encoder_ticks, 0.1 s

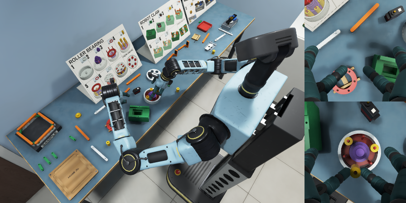R joints 41 18 -55 106 -145 92 -63, 476 4 89, 32 22 -92, 57 -82 0, 103, tips 19 -66 131, 19 54 133, -19 15 130, -19 -15 129. L joints 45 43 -38 95 62 -84 82, 570 214 131, 31 -27 -91, -66 -76 0, 112, tips 19 66 131, 19 -66 131, -19 -21 131, -19 21 131. Torso joints 699. Base. Camera 40 538 1030, 35 -41 -84, -76 -65 0
2515,2249,1425,3252,401,3094,1332,103,19,-66,131,19,54,133,-19,15,130,-19,-15,129,2565,2534,1614,3128,2755,1095,2979,112,19,66,131,19,-66,131,-19,-21,131,-19,21,131,699,0,0,2048

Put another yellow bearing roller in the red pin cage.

2512,2250,1422,3249,398,3087,1331,103,19,-66,131,19,54,132,-19,2,124,-19,-1,123,2565,2534,1614,3128,2755,1094,2979,112,19,66,131,19,-65,131,-19,-22,131,-19,21,131,699,0,0,2048
